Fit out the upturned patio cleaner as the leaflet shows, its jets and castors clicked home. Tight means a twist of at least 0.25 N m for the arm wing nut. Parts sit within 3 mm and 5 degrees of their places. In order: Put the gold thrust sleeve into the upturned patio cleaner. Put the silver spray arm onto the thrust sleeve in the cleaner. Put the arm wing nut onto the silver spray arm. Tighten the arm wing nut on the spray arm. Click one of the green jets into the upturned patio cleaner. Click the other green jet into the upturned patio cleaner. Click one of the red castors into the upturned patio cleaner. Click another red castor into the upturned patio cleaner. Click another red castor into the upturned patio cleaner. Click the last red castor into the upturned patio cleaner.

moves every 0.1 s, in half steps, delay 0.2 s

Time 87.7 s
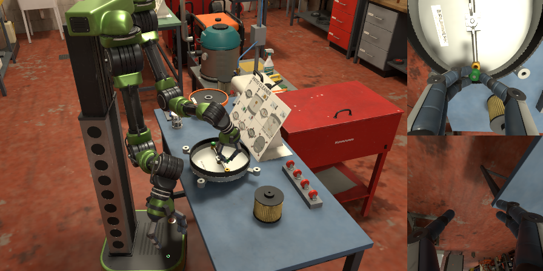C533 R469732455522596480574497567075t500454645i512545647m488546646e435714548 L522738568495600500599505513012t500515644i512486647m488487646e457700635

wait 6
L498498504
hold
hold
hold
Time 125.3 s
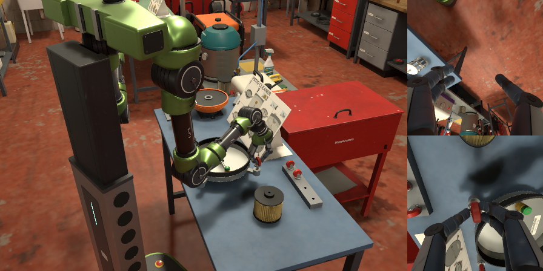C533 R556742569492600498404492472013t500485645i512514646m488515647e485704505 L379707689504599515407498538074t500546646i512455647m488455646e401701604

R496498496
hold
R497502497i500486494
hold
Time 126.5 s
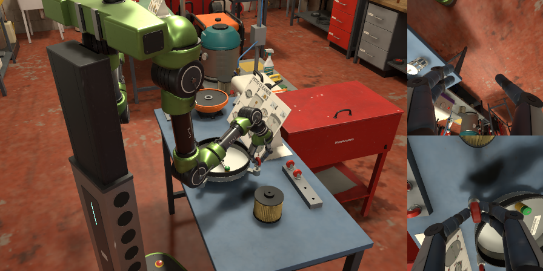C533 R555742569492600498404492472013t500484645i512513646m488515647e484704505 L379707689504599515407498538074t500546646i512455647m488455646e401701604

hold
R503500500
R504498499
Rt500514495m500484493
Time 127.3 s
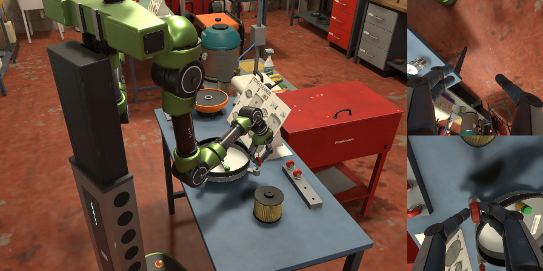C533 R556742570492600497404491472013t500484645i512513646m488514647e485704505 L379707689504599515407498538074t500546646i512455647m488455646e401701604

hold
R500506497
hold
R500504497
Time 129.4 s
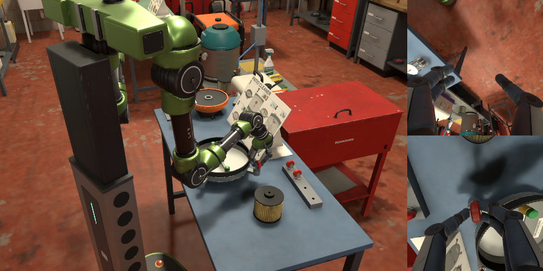C533 R556747569491600498405490472013t500484645i512513646m488514647e484704505 L379707689504599515407498538074t500546646i512455647m488455646e401701604

hold
R500500497
hold
R500500500
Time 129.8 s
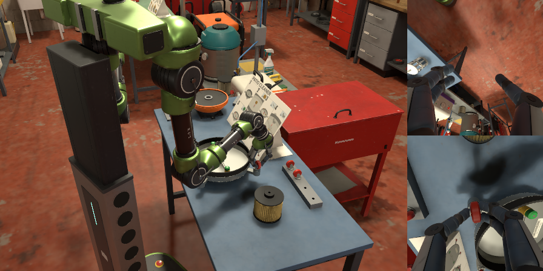C533 R556747569490599499405490471013t500484645i512513646m488515647e484704505 L379707689504599515407498538074t500546646i512455647m488455646e401701604

hold
hold
Rt500516494i500486494m500484494
R499504499t500522490i500481491m500480491
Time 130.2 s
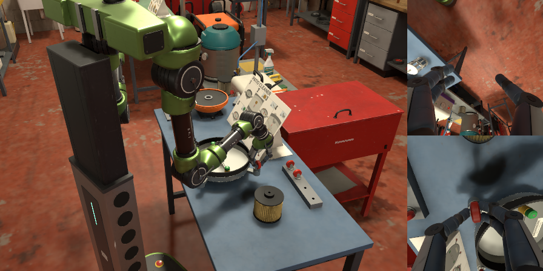C533 R556746569490599499405490471013t500484645i512513646m488515647e484704505 L379707689504599515407498538074t500546646i512455647m488455646e401701604

R499506496t500523489m500479490
R499510496
R499514496
R499516499
R499518499
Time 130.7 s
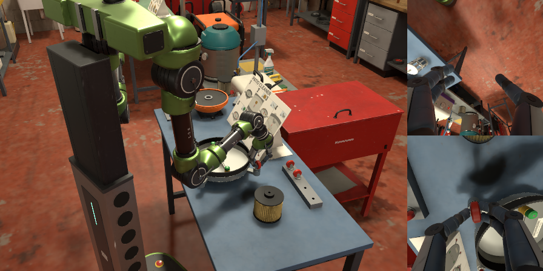C533 R556747569490599499405490471012t500485645i512513646m488514647e484704505 L379707689504599515407498538074t500546646i512455647m488455646e401701604

R499522499
R497526497
R497528497t500523488i500482492m500479491
R499530499
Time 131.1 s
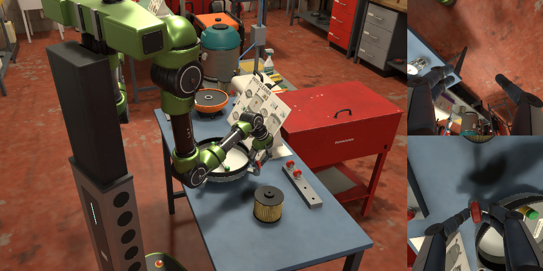C533 R556747569490600499405490471012t500485644i512514646m488515646e484704505 L378707689504599515407498538074t500546646i512455647m488455646e401701604

R501500499
hold
hold
hold
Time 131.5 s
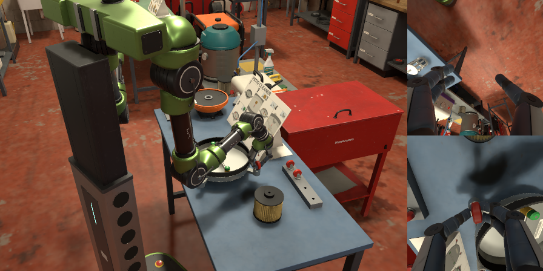C533 R556747569490600499405490471012t500486643i512514645m488516646e484704505 L378707689504599515407498538074t500546646i512455647m488455646e401701604

R499502499
hold
R499500499
R499498499
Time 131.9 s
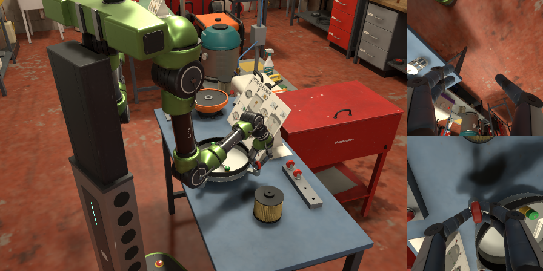C533 R556747569489599499405489471012t500486644i512514646m488516646e484704505 L379707689504599515407498538074t500546646i512455647m488455646e401701604

R499496499
hold
R499494499
hold
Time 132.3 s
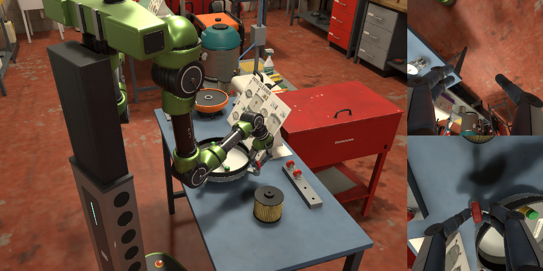C533 R556747569489599499405489471012t500486644i512514646m488516646e484704505 L379707689504599515407498538074t500546646i512455647m488455646e401701604

hold
R499496499t500519491i500484494m500482493
Rt500508497i500493498m500492498
Rt500499500i500501500m500501500
R499492499t500498500i500502500m500502500
R499476499t500498500i500503500m500503500
R501456499500502500500t500497500i500504500m500504500
R514438498499516499500t500490500i500510500m500509500
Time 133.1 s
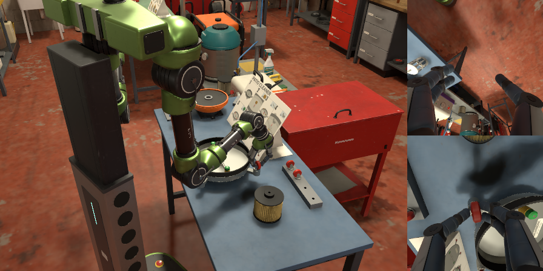C533 R556747569490599499405490471016t500483644i512516646m488517647e484704505 L379707689504599515407498538074t500546646i512455647m488455646e401701604

R531434496499534499500t500491501
R555446496500560497500t500493501
R574468495500580497500t500497501m500503500
R588488496500594497500
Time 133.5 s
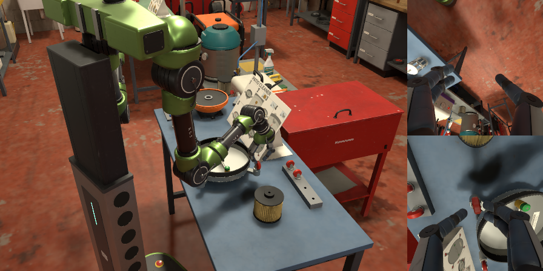C533 R557739569490600499403490478031t500476645i512524647m488524647e486704507 L379707689504599515407498538074t500546646i512455647m488455646e401701604

R595500498497600497500t500499500
R596510496497602497500
R595516498497600497500
R591520496497598497500
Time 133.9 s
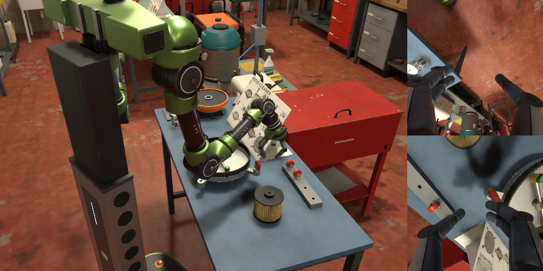C533 R570735569492600503403491524037t500473646i512527647m488527647e496701515 L379707689504599515407498538074t500546646i512455647m488455646e401701604

R585524496496592496500
R577524495496584496500
R570524496497574497500
R558524496499564499500
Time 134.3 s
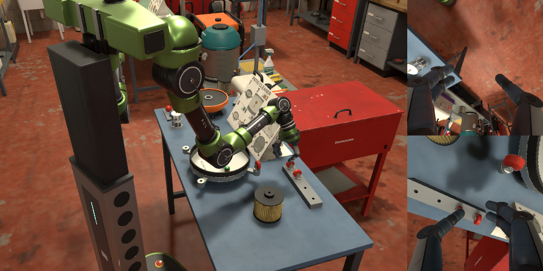C533 R585738569495600505430493571037t500472645i512527647m488527647e509696524 L379707689504599515407498538074t500546646i512455647m488455646e401701604

R548524497499554499500
R537524496497540500500
R527522497499528499500
R516514497500518500500
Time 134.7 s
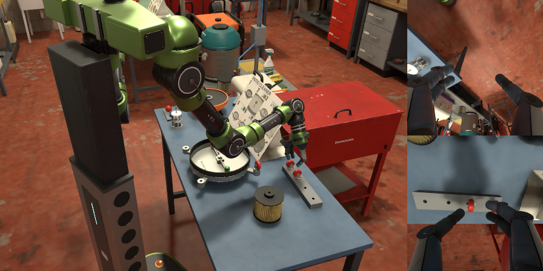C533 R595743569498600505461495592037t500472645i512527647m488527647e520689530 L379707689504599515407498538074t500546646i512455647m488455646e401701604

R506508497
hold
R499500499
hold
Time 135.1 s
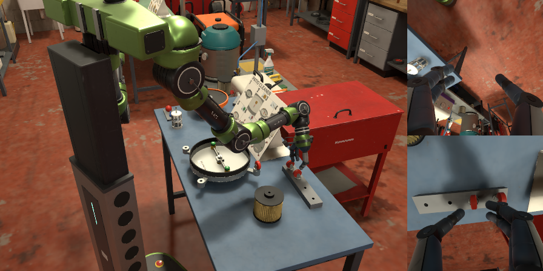C533 R599746569499600505474495596037t500472645i512527647m488527647e524686532 L379707689504599515407498538074t500546646i512455647m488455646e401701604

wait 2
R500516497
R500536494500502500500
R500554494
R500560494
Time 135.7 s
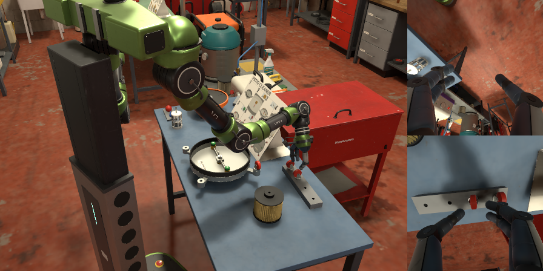C533 R599746569499600505474495596037t500472645i512527647m488527647e525686532 L379707689504599515407498538074t500546646i512455647m488455646e401701604

R500556497
R500546497
R499528499
hold
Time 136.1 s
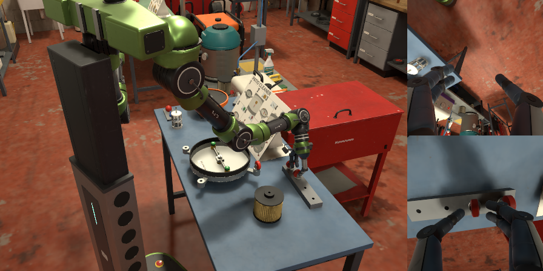C533 R599755568499600505475495597037t500472645i512527647m488527647e526685533 L379707689504599515407498538074t500546646i512455647m488455646e401701604

hold
hold
hold
hold
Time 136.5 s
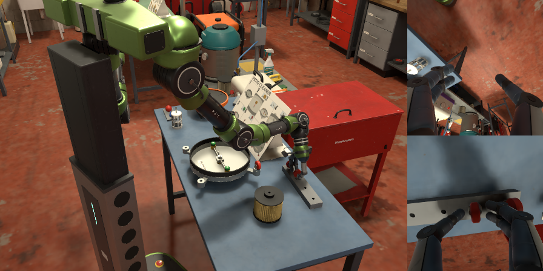C533 R599759568499600505475495597037t500472645i512527647m488527647e526684533 L379707689504599515407498538074t500546646i512455647m488455646e401701604

hold
R500498497t500505500i500495500m500495500
R500498497500502500500
Rt500505500i500495500m500495500
R500498497t500505500i500495500m500495500
Rt500505500i500495500m500495500
Rt500505500i500495500m500495500
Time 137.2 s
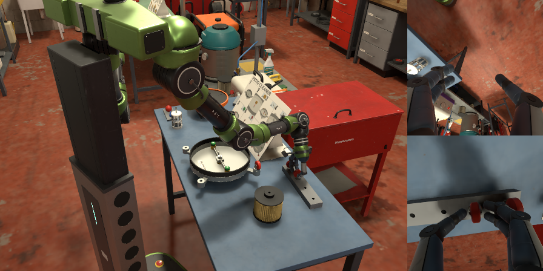C533 R599759568499600505476495597029t500477645i512523647m488523647e526684533 L379707689504599515407498538074t500546646i512455647m488455646e401701604

Rt500505500i500495500m500495500
Rt500505500i500495500m500495500
Rt500499500i500495500m500499500
Rt500501500i500499500m500498500
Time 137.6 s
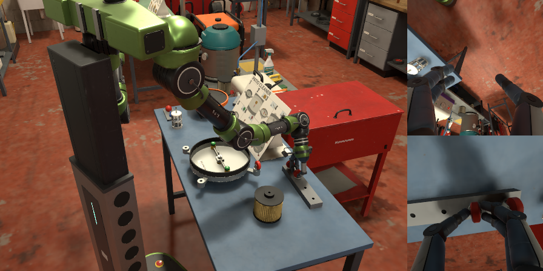C533 R599759568499600505476495597018t500482646i512517647m488518647e527684533 L379707689504599515407498538074t500546646i512455647m488455646e401701604

Rt500508497i500495498m500494498
Rt500515494i500492496m500489496
Rt500516493i500490496m500488495
Ri500489496m500487495
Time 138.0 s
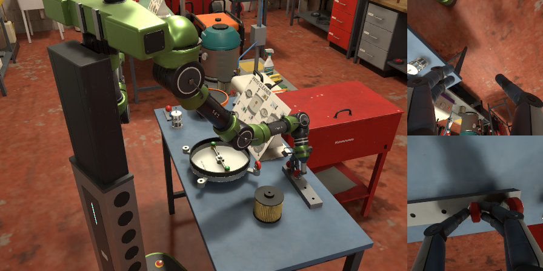C533 R599759568499600505476495597016t500483646i512515647m488517647e527684533 L379707689504599515407498538074t500546646i512455647m488455646e401701604

R497488497t500515494
R497468497i500488495m500487495
R492442500500494500500
R480420505500484500500t500515494
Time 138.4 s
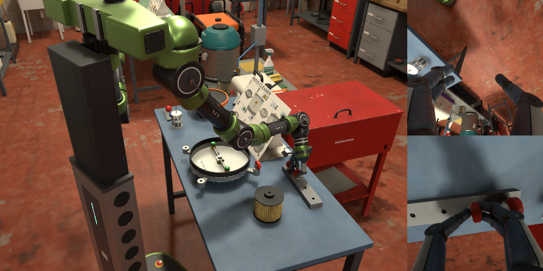C533 R599759568499600505476495597013t500485645i512515646m488516647e526684533 L379707689504599515407498538074t500546646i512455647m488455646e401701604

R453410513501466501500i500487495m500486495
R418410526501444501500
R388420537501426501500
R367432544500414500500
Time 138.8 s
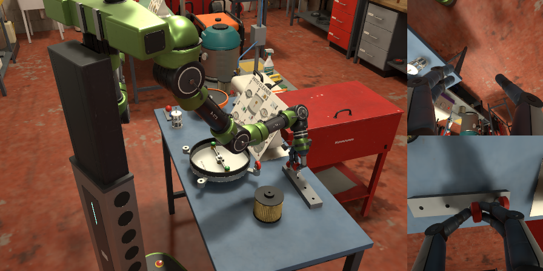C533 R597748569499600505469495595013t500485645i512514646m488516647e522688532 L379707689504599515407498538074t500546646i512455647m488455646e401701604

R355444548500410500500
R350454549499410501500
R347462549500412503500
R346468550500418503500
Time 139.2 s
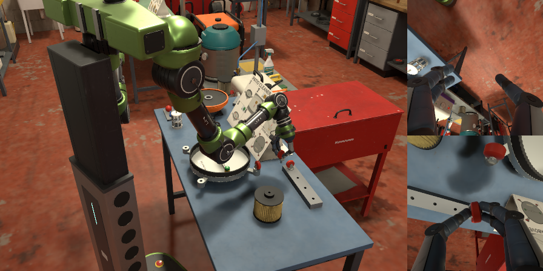C533 R578736576497600504432495573013t500485645i512514646m488516647e507696527 L379707689504599515407498538074t500546646i512455647m488455646e401701604

R346474550501424501500
R344476552501428501500
R344480552501434501500
R344484552500440503500
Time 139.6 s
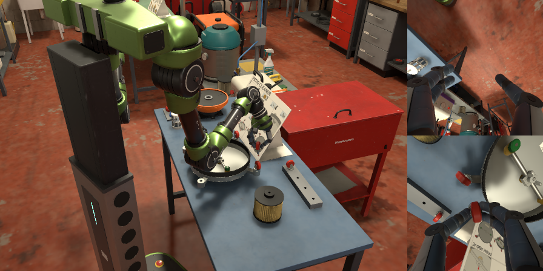C533 R554731585495600502407495535013t500485645i512514646m488516647e494700521 L379707689504599515407498538074t500546646i512455647m488455646e401701604

R344488552501446504500
R344492552501452504500
R344494554501458504500
R343498553500464503500
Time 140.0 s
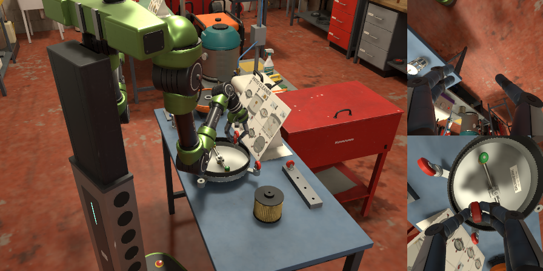C533 R529728593494600500400494501013t500485645i512514646m488516647e486702518 L379707689504599515407498538074t500546646i512455647m488455646e401701604

R347502552500470503500
R353506549500478503500
R366510546501484504500
R380514541501488504500
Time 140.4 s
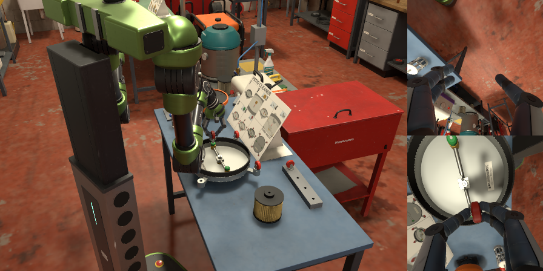C533 R504728602494600498402493479013t500485645i512514646m488516647e482702519 L379707689504599515407498538074t500546646i512455647m488455646e401701604

R398518533
R415520528
R434524519501498501500
R455526513
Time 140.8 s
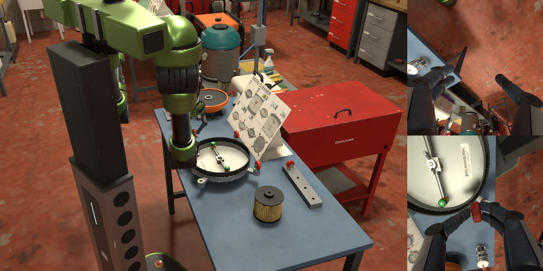C533 R484730609493600497404492472013t500485645i512514646m488516647e478701524 L379707689504599515407498538074t500546646i512455647m488455646e401701604

R473522506
hold
hold
hold
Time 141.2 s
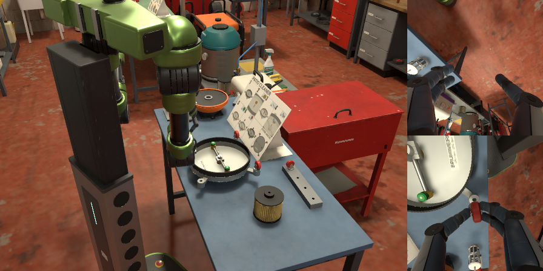C533 R475734612492600498405492471013t500485645i512514646m488516647e475700526 L379707689504599515407498538074t500546646i512455647m488455646e401701604

hold
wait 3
R500510497
R503522497
R503534497
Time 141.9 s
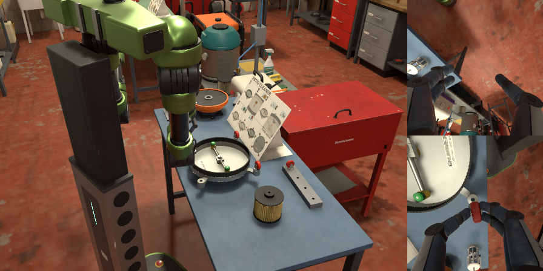C533 R475735612492600498405492471013t500485645i512514646m488516647e475700526 L379707689504599515407498538074t500546646i512455647m488455646e401701604

R504536496500502500500
R502534496
R502526496
R500516497
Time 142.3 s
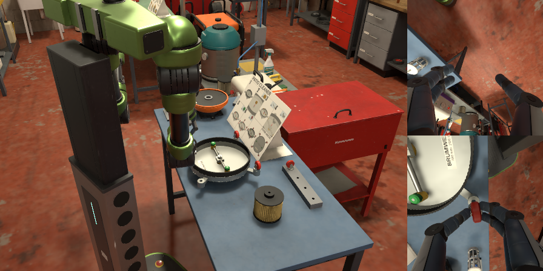C533 R475739612492600498405492471013t500485645i512514646m488516647e476701525 L379707689504599515407498538074t500546646i512455647m488455646e401701604

R500508497
hold
hold
hold
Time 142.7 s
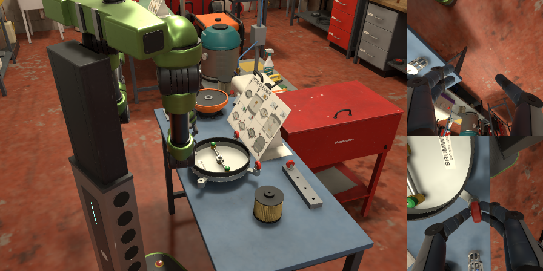C533 R475743612492600498404492472013t500485645i512514646m488516647e476701524 L379707689504599515407498538074t500546646i512455647m488455646e401701604

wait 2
R500500497t500521491i500482492m500481492
R500504497t500522490i500481491m500480491
R500508497i500480491m500479491
R500510497
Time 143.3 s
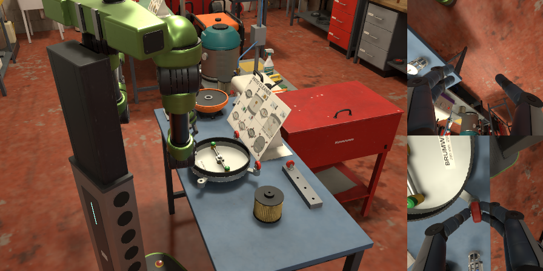C533 R475743612492600498405492472012t500485645i512514646m488516647e476701524 L379707689504599515407498538074t500546646i512455647m488455646e401701604

R499512496
R499512496
R500512497
R500510497
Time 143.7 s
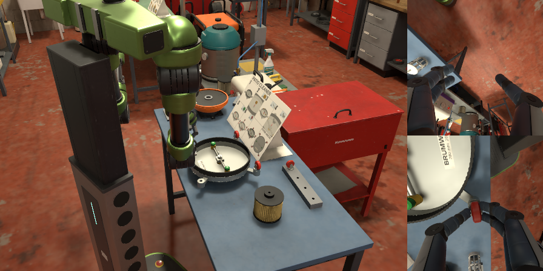C533 R475745612492600498405492472012t500485645i512514646m488515646e476701524 L379707689504599515407498538074t500546646i512455647m488455646e401701604

R500510497
R500510497
R500512497
R500514497
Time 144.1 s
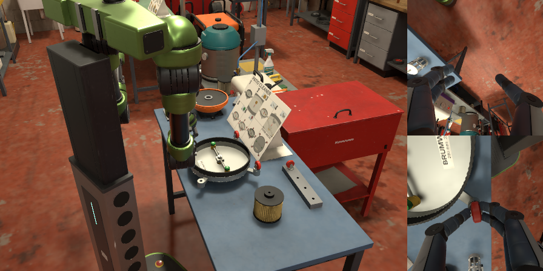C533 R475747612492600498404492472012t500485645i512514646m488515646e476701523 L379707689504599515407498538074t500546646i512455647m488455646e401701604

R499518499
R499522499
R500524497t500523488i500482492m500481492
R499526499
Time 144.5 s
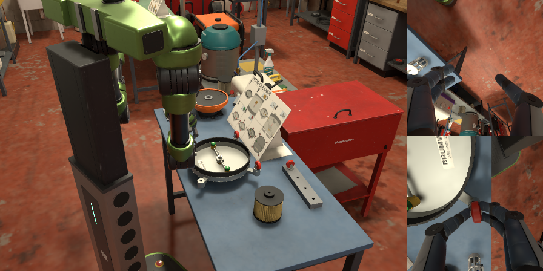C533 R475747612492600498404492472012t500486644i512514646m488515646e476701523 L378707689504599515407498538074t500546646i512455647m488455646e401701604

R499530499
R500500500500500500500
hold
hold
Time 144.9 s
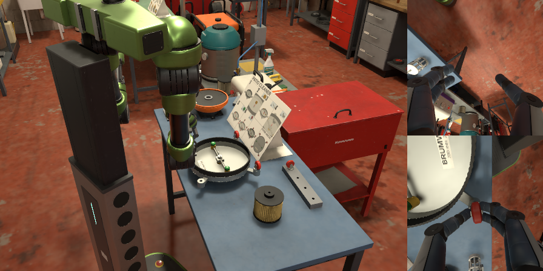C533 R476748612492600499404492472012t500486643i512515645m488516646e476701523 L379707689504599515407498538074t500546646i512455647m488455646e401701604

hold
hold
hold
R497498500499500499500
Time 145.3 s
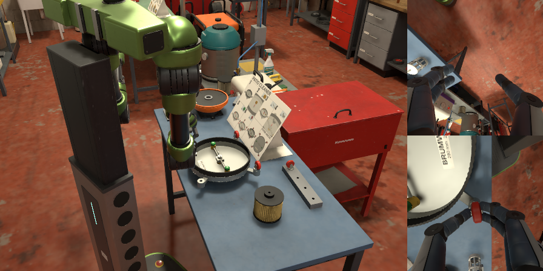C533 R476747612492600498405492472012t500486644i512515646m488516646e476701523 L379707689504599515407498538074t500546646i512455647m488455646e401701604

R497496500
R499494499
R499494499
hold
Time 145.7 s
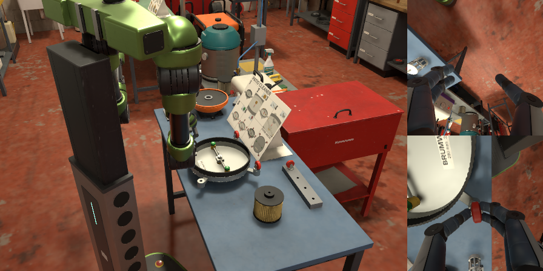C533 R476747612492600498404492472012t500486644i512515646m488516646e476701523 L379707689504599515407498538074t500546646i512455647m488455646e401701604

hold
Rt500512495i500490497m500490497
R499496499t500501500i500500501m500500501
Rt500499500i500502500m500501500
R499492499t500498499i500503499m500503499
R499476499t500497499i500503499m500504499
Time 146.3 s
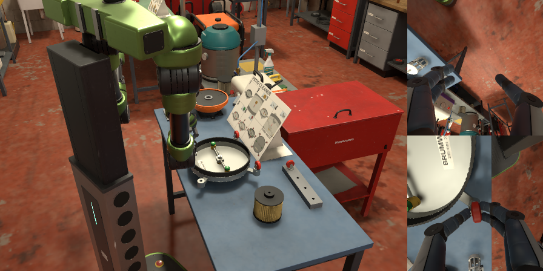C533 R475747612492600498404492472014t500485644i512515646m488516647e476701523 L379707689504599515407498538074t500546646i512455647m488455646e401701604

R503456497t500492500i500509500m500508500
R523442493t500489501i500510500m500508500
R552440486t500492501i500507500
R590450478500504500500m500503500
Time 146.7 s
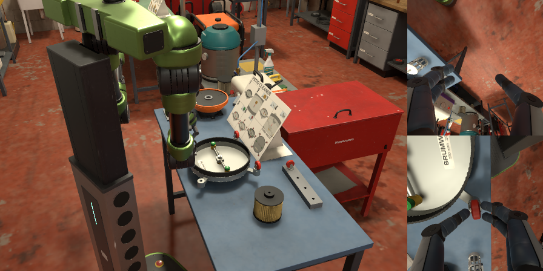C533 R475744612492600498404492472022t500481644i512519646m488521646e476701524 L379707689504599515407498538074t500546646i512455647m488455646e401701604

R622464471500508500500i500501501
R643478465499516499500t500499501
R655488463500522497500
R659496461500528497500
